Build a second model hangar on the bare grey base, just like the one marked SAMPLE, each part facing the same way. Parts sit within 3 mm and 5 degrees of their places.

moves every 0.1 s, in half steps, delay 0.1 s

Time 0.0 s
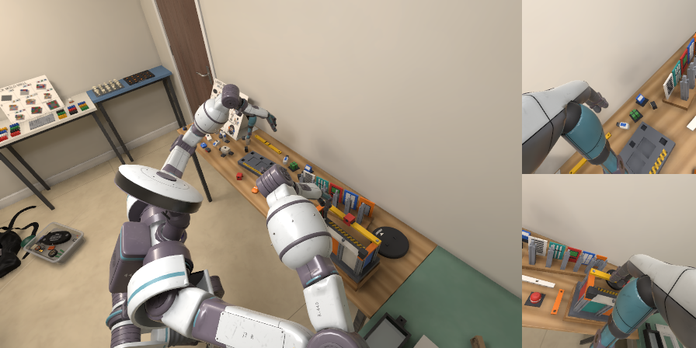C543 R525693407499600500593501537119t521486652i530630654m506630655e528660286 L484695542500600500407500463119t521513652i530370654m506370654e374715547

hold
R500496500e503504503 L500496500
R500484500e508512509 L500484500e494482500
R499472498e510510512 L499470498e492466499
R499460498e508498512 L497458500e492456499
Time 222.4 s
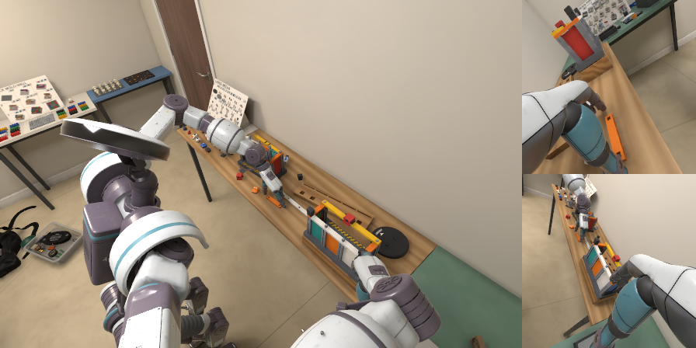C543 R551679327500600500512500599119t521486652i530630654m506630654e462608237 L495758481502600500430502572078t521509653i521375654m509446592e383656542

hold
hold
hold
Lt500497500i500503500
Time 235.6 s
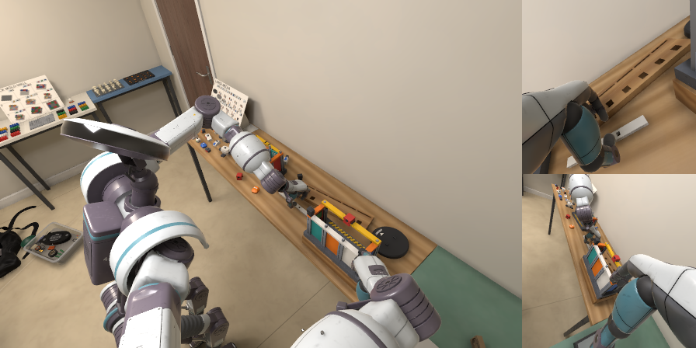C543 R551679327500600500512500599119t521486652i530630654m506630654e462609237 L524755470503600504423505437015t525467633i526417635m509446593e427653525

hold
hold
hold
L500514500
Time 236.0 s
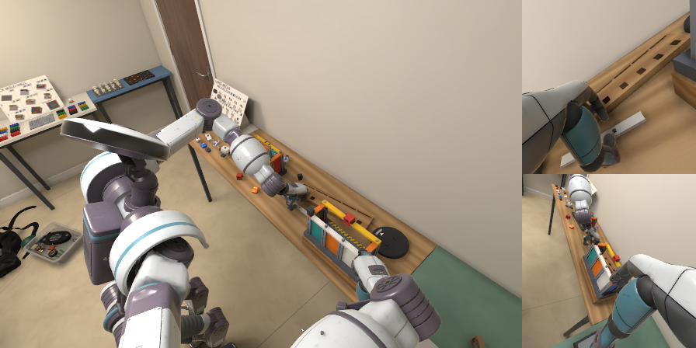C543 R551679327500600500512500599119t521486652i530630654m506630654e462609237 L524757470503600504422505437015t525467633i526417635m509446593e427655525

L501528502
L501534502
L501528502e505514496
L500518500
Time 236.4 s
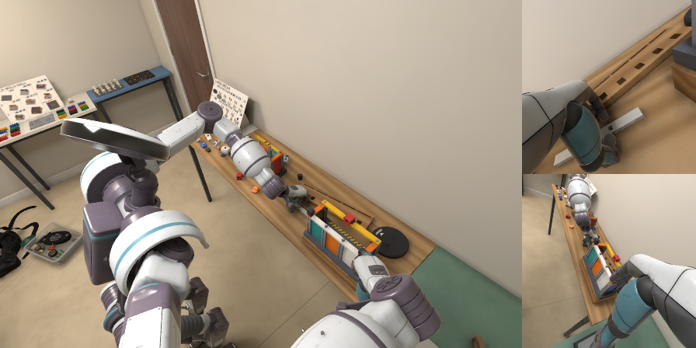C543 R551679327500600500512500599119t521486652i530630654m506630654e462609236 L525763470503600504422505437015t525467633i526417635m509446593e427659524

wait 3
Li500499501
hold
Lt500497500i500503500
Lt499495500i500505500
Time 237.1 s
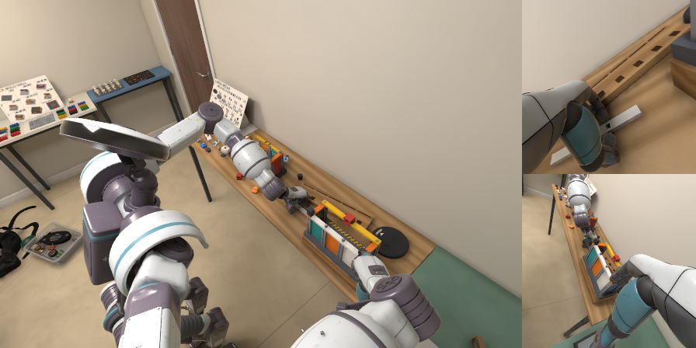C543 R551679327500600500512500599119t521486652i530630654m506630654e462609236 L525764470503600504422505437015t525467633i526418635m509446593e428659524

hold
Lt500497500i501505500
Li500505500
Lt500499500i500502500
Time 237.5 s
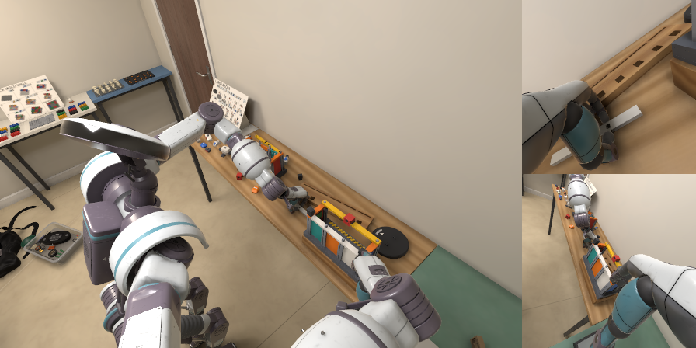C543 R551679327500600500512500599119t521486652i530630654m506630654e462609236 L525764470503600504422505437007t524462633i526424635m509446593e427659524

Lt501498498i501504498m500500498
Lt501492496i502508495m500501496
Lt502488494i503513493
Li502511494m500500496
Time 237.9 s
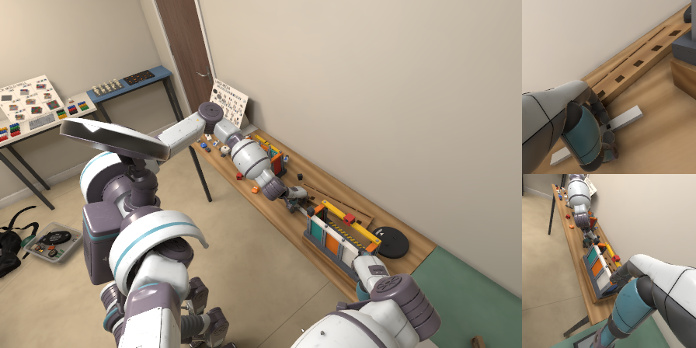C543 R551679327500600500512500599119t521486652i530630654m506630654e462609236 L525764470503600504422505437005t524461632i527426634m509446590e428659524

L500486500t501486495i502514494m500500496
L499460498m500500496
L499436498m500500496e489460509
L499426498m500500496e492450506
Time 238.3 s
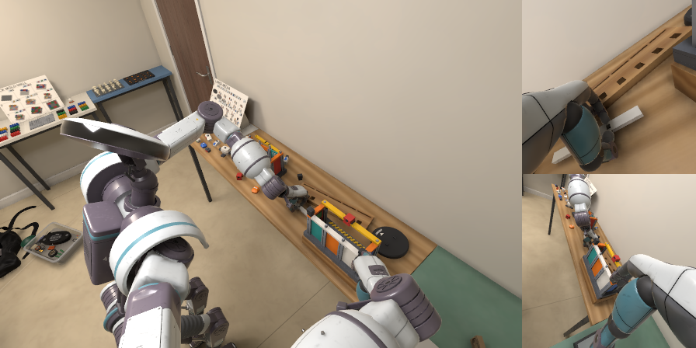C543 R551679327500600500512500599119t521486652i530630654m506630654e462609236 L525760470503600504423505437004t524461633i527426635m509446586e427657524

L500422500e488446507
L500420500m500500496e487448506
L499422503500500500500e486450504
L497422503e483448505
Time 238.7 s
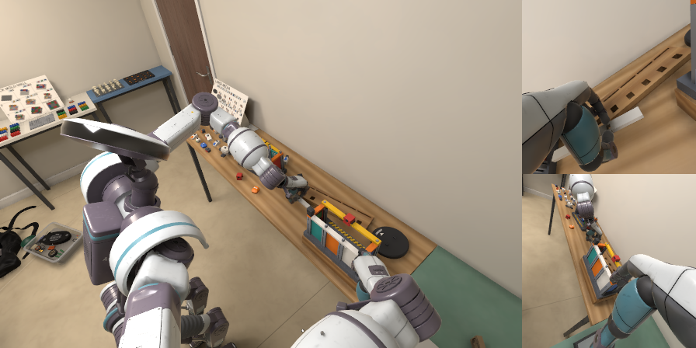C543 R551679327500600500512500599119t521486652i530630654m506630654e462609236 L524744470504600504423505437004t524461633i527426636m509446581e424646526

L494420511m500498499e475450509
L491418524e464452513
L484424544500498500500e450454520
L475438563500496500500e436462528
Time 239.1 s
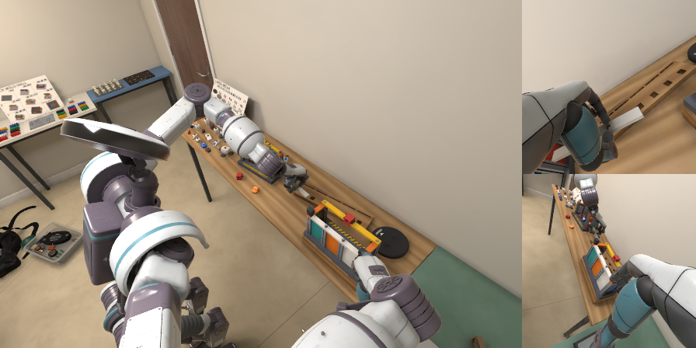C543 R551679327500600500512500599119t521486652i530630654m506630654e462609236 L523727473504600504423505437005t524461633i527426636m509445579e419636528

L466460582e424478531
L463476595498496501500e415492535
L462486602500494500500e416498532
L460498603501494502500e419502524
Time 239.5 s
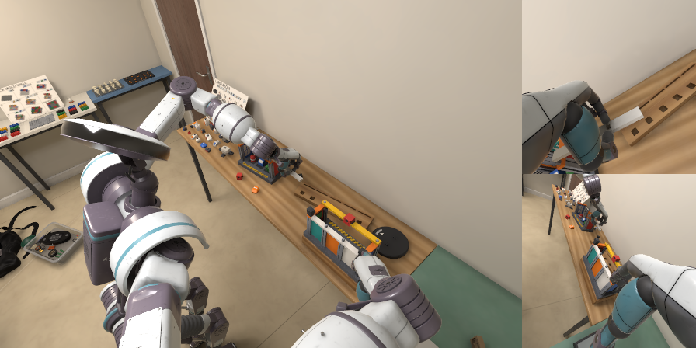C543 R551679327500600500512500599119t521486652i530630654m506630654e462609236 L517717489504600504424505435005t524461633i527426636m509444579e403630534

L460500603501496502500e417506525
L460500603500494500500e418510523
L460500603500494500500e421508519
Re500494500 L460496603500494500500e425504513
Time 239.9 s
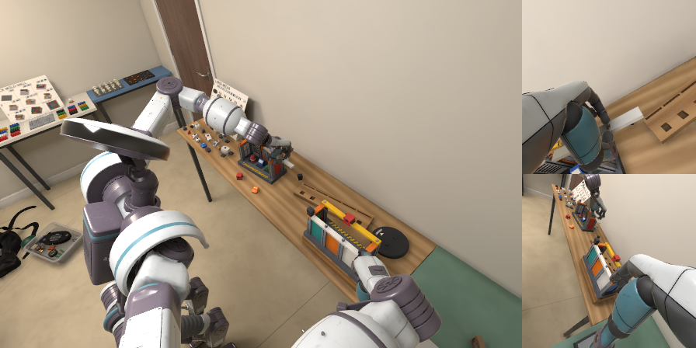C543 R551679327500600500512500599119t521486652i530630654m506630654e462608236 L507716514503600504427505432005t524461633i527426636m509444579e381632541

L460500603e430508511
L460502603500496500500e430508509
L460496605502494499500e435510506
L459500601502494499500e441508504
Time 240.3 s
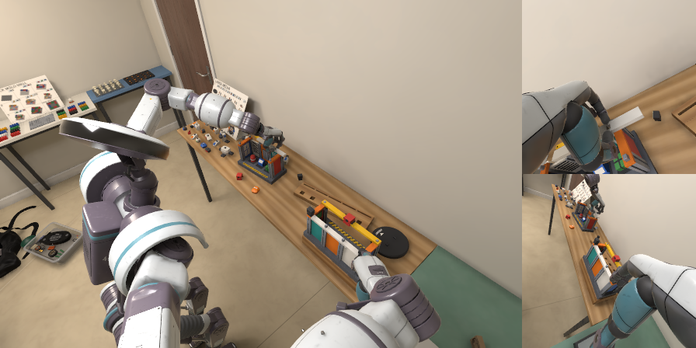C543 R551679327500600500512500599119t521486652i530630654m506630654e462608237 L498716537503600504430505429005t523461633i527426636m509444579e366634543

L469512583500496500500
L481530552500496500500
L491536524
L497518508t503486494i502514492
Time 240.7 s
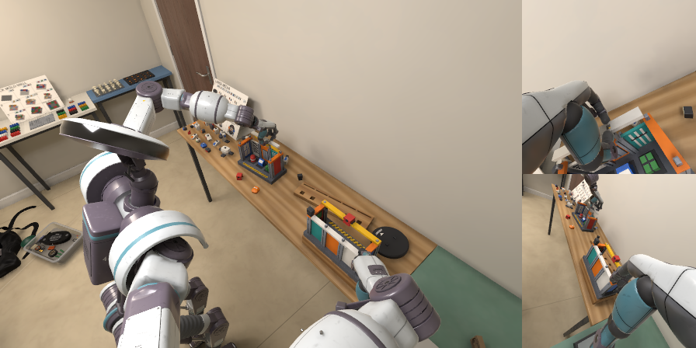C543 R551679327500600500512500599119t521486652i530630654m506630654e462608237 L492719551503600504432504427005t523461633i527426636m509444579e361636543

L501502502
hold
hold
L497504499504498500500
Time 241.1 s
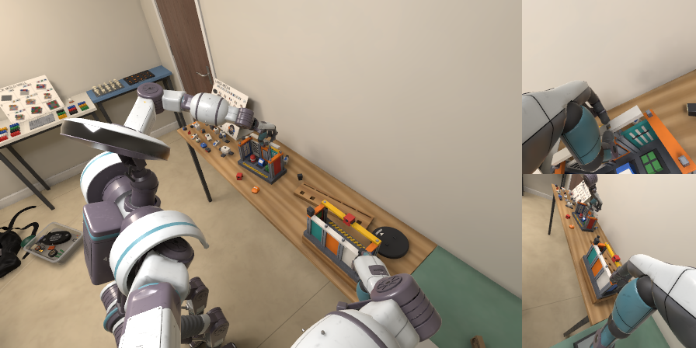C543 R551679327500600500512500599119t521486652i530630654m506630654e462608237 L492721552503600504432505427005t524461633i527426635m509444579e360637543

L499508498506494499500
L499510498
L500508500502498499500
L500510500
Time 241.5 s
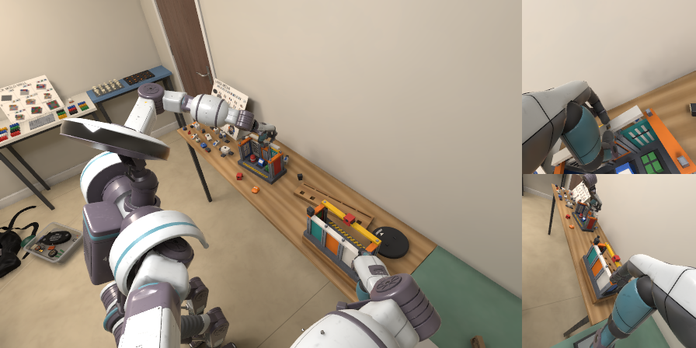C543 R551679327500600500512500599119t521486652i530630654m506630654e462608237 L492723552503600507434507425005t524461633i527426635m509444579e361638544

L500510500
L500508500
hold
hold
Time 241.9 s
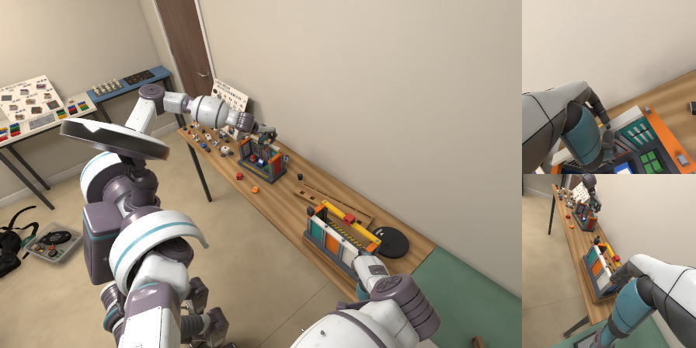C543 R551679327500600500512500599119t521486652i530630654m506630654e462608237 L492725552503600507434507425005t524461633i527426635m509444579e361639544

hold
L500508500
L500520500501502502500e504498500
L500526500
L500522500501502502500
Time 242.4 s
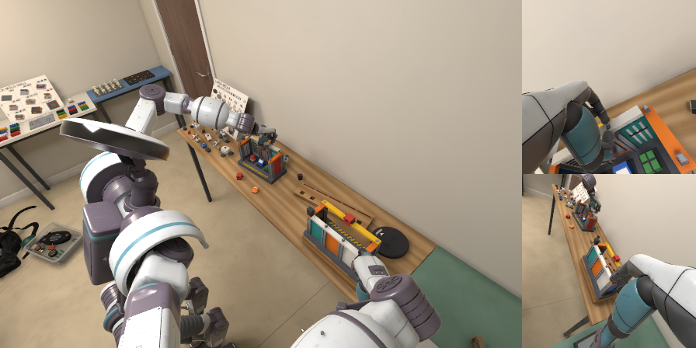C543 R551679327500600500512500599119t521486652i530630654m506630654e462608237 L491727552502600508433507426005t524461633i527426635m509444579e363639544

hold
L499504498
hold
L500502500
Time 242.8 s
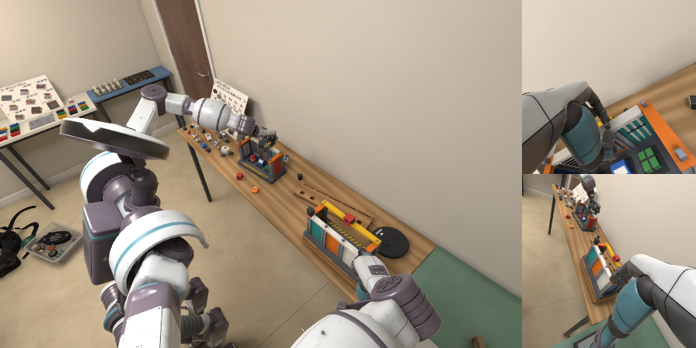C543 R551679327500600500512500599119t521486652i530630654m506630654e462608237 L491730552502600508433507426005t524461633i527426635m509444579e363640544

Lt502490496i502511495
Lt501496499i501504499
Lt500501500i500499500
hold
Lt500501500
Lt500501500i500499500
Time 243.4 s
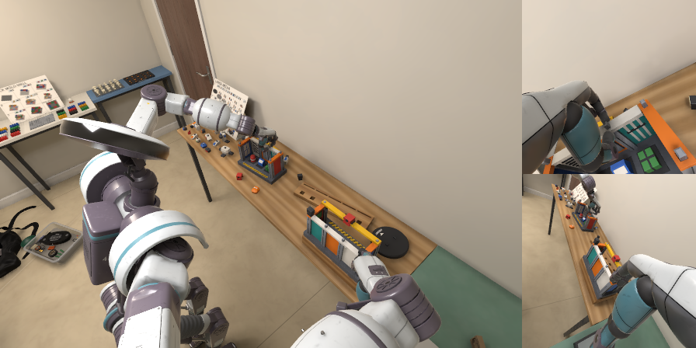C543 R551679327500600500512500599119t521486652i530630654m506630654e462608237 L491730552502600508433507426008t524463633i527425636m509444579e363640544

Lt500503500i499497500
Lt500507501i499492499m500501504
Lt500505500m500500507
Lt500501500m500500507
L500496500t500498500i500499501m500500507
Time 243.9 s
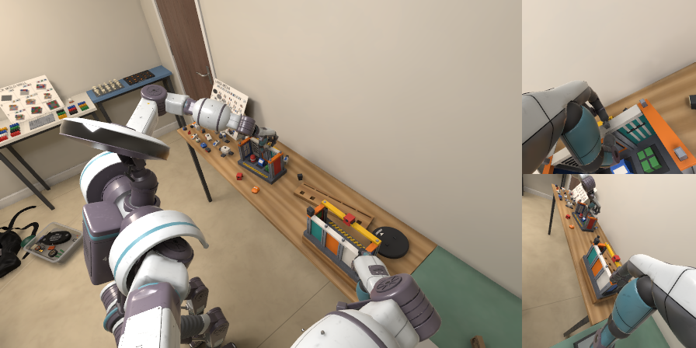C543 R551679327500600500512500599119t521486652i530630654m506630654e462608237 L491730552502600508433507426017t524468633i526418635m509445583e363640544

L501474502m500501506
L498452512500502500500i500501500m500501505
L497452543500504500500e478482499
L492470578497506499500m500500502e478490501
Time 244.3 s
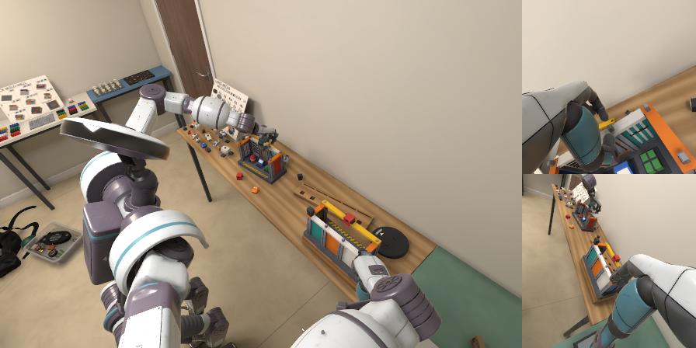C543 R551679327500600500512500599119t521486652i530630654m506630654e462608237 L491725553502600508432507427015t524466633i526417635m509446591e361639544

L491488600497508499500e478498501
L491498609497510499500e486504502
L491504611498510501500e494506501
L491506609498508501500e498510501
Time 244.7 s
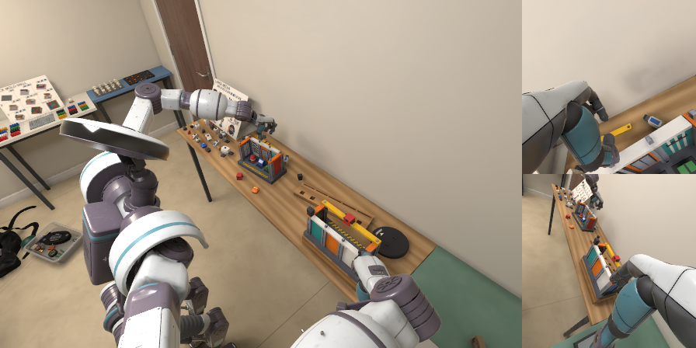C543 R551679327500600500512500599119t521486652i530630654m506630654e462608237 L489721575502600506427505431014t524466633i526417635m509446593e358638544

L491512604499508498500e505516502
L492526597499508498500e514522503
L493546584499506498500e523524503
L495562568499504498500
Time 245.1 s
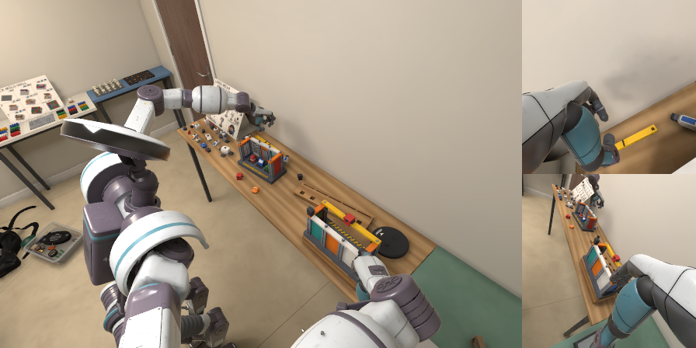C543 R551679327500600500512500599119t521486652i530630654m506630654e462608237 L488725596502600504423504436014t524466633i526417635m509446593e361642544

L494582546500502500500
L498584529502502499500
L498590512e524536500
L499588503
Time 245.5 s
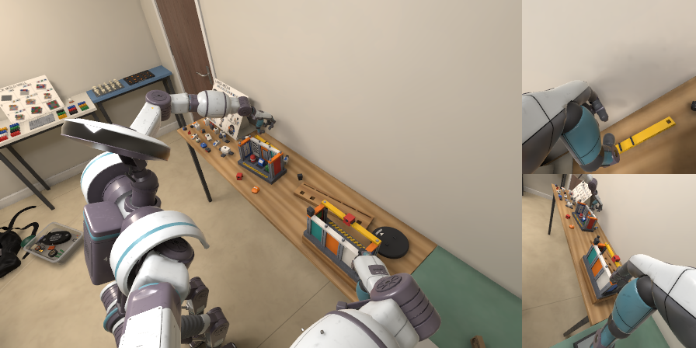C543 R551679327500600500512500599119t521486652i530630654m506630654e462608237 L487742606502600503422503438014t524466633i526417635m509446593e367651544

L499578498
L499564498
L500534500
hold
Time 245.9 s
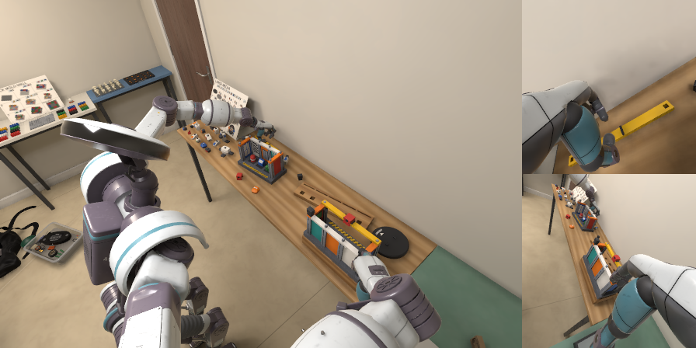C543 R551679327500600500512500599119t521486652i530630654m506630654e462608237 L487756606502600503422504438014t524466633i526417635m509446593e369656544

hold
L499500498
hold
hold
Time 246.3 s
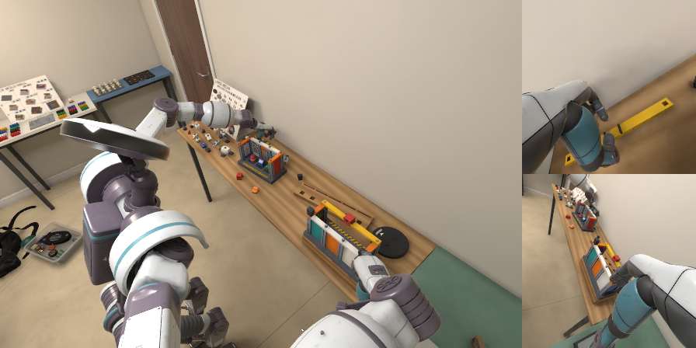C543 R551679327500600500512500599119t521486652i530630654m506630654e462608237 L487757606502600504422504438014t524466633i526417635m509446593e370657544

hold
L500502500
hold
L500500500
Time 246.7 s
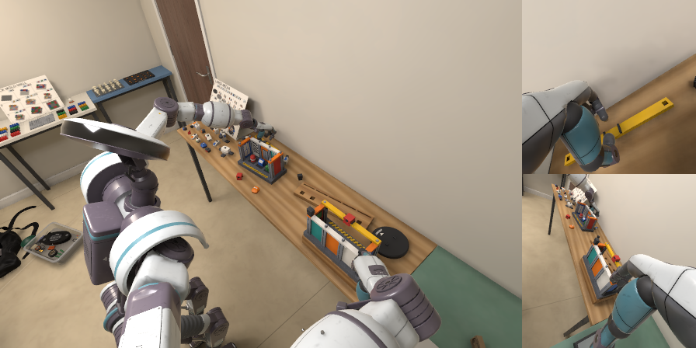C543 R551679327500600500512500599119t521486652i530630654m506630654e462608237 L487757606502600504422504438014t524466633i526417635m509446593e370657544

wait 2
Lt500503500i499497500
hold
Li500498500
hold
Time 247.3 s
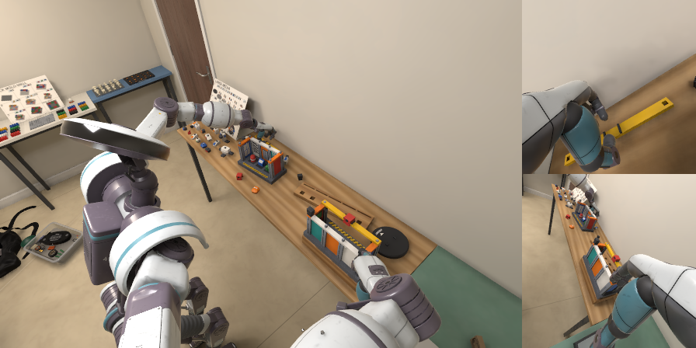C543 R551679327500600500512500599119t521486652i530630654m506630654e462608237 L487757606502600504422504438018t524469633i525415635m509446593e370657544

L500508500
L500520500
L500530500e513508499
L500530500
L500522500
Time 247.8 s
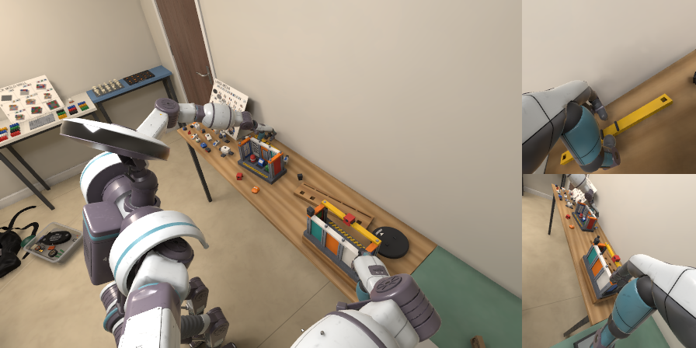C543 R551679327500600500512500599119t521486652i530630654m506630654e462608237 L487761606502600503422504438018t524469633i525415635m509446593e371658544

hold
hold
hold
hold
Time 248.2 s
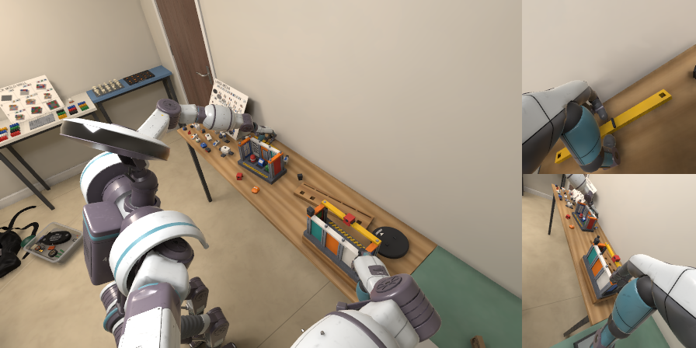C543 R551679327500600500512500599119t521486652i530630654m506630654e462608237 L487764606502600503422504438018t524469633i526415635m509446593e372659544

Lt500497500i500503500
Lt500495500i500505500
hold
Li500505500
Li500505500
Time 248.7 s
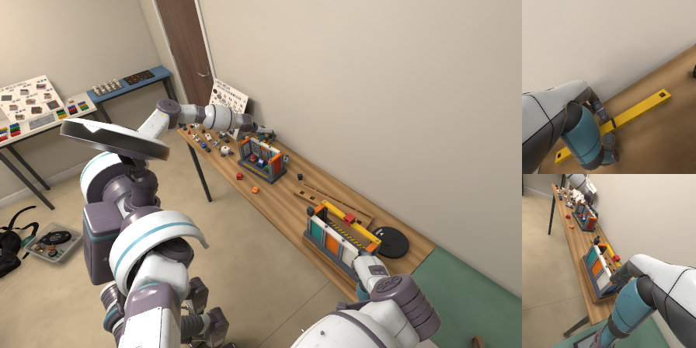C543 R551679327500600500512500599119t521486652i530630654m506630654e462608237 L487764606502600503422504438012t524465633i526419635m509446593e372659544

L500502500501500502500t500499500
Lt500498500i500504500
Lt500497500i500504500
Lt500497500i500501500
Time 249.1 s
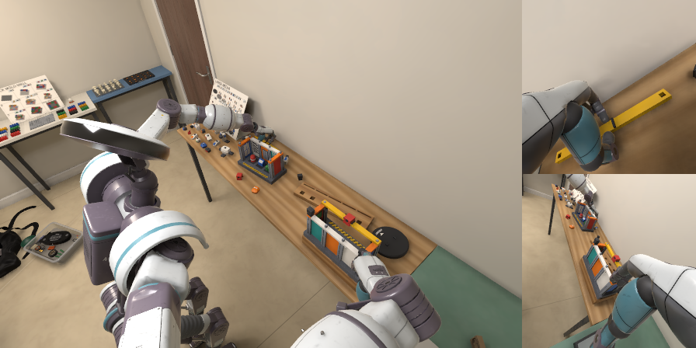C543 R551679327500600500512500599119t521486652i530630654m506630654e462608237 L487764606502600504422504438007t524462633i527424635m509446592e372659544

Lt500500499m500500499
Lt500498499i500502499m500500497
Lt501496498i501505498m500501496
L500488500m500500496
L500464500t501495499i501505499m500500496
L501440502m500500496
L502428499i501505498m500500496e481466502
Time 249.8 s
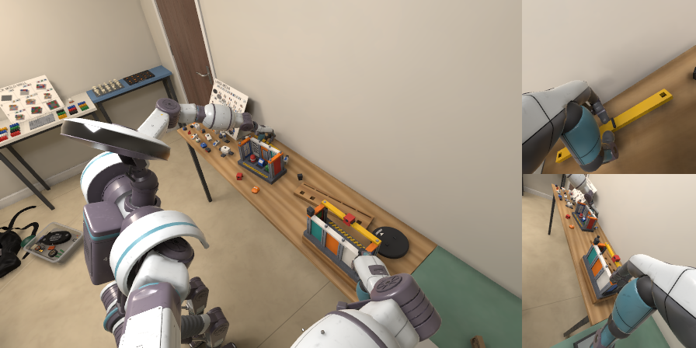C543 R551679328500600500512500599119t521486652i530630654m506630654e462608237 L486761606501600504422503438006t524462633i527426635m509446588e371658544

L499426498t501494498i501506498m500500496e481464502
L500424500e480464500
L500424496497500499500t500494498m500500496e480464500
L498422490
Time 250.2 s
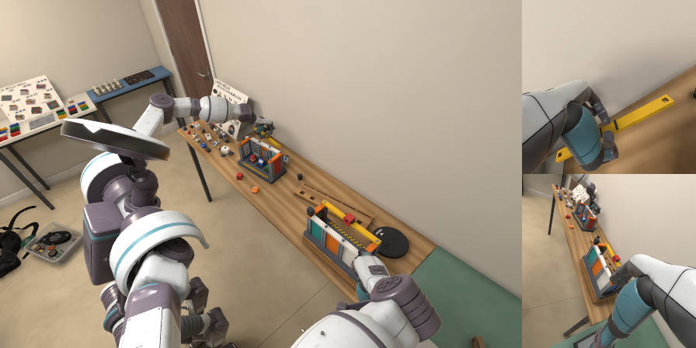C543 R551679327500600500512500599119t521486652i530630654m506630654e462608237 L486743605502600504422504438005t525461633i527427635m509446583e365649544

L493424479
L491426465500498500500m500499498
L487434445500496500500
L482444429498494501500e455468496
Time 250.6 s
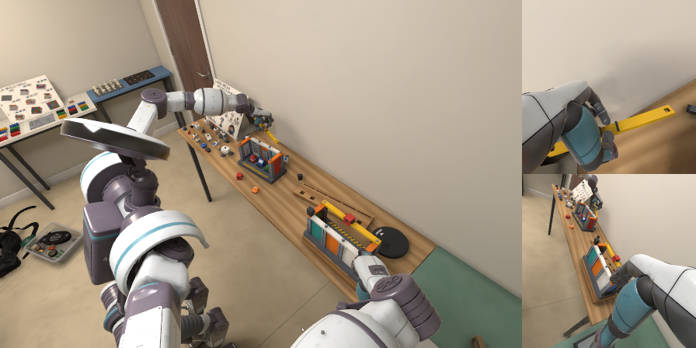C543 R551679327500600500512500599119t521486652i530630654m506630654e462608237 L485727600502600504423504437005t524461633i527427636m509445579e357643544

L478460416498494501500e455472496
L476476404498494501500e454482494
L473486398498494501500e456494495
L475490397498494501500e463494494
